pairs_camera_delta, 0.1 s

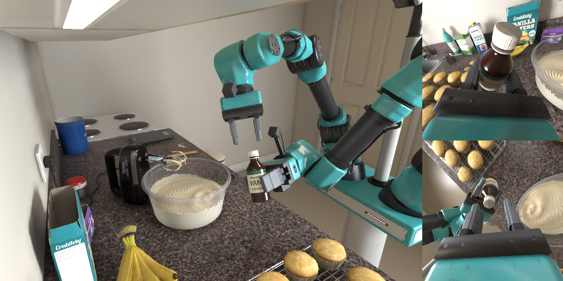R 86 -7 602, 15 98 -10, -98 16 15, 43. L 109 101 592, -75 28 -60, -58 16 80, 44. Camera 467, -2 -94 -35

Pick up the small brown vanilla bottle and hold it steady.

R: position x=+4 y=+10 z=+0 | L: position x=+0 y=+0 z=+0 grip=-10
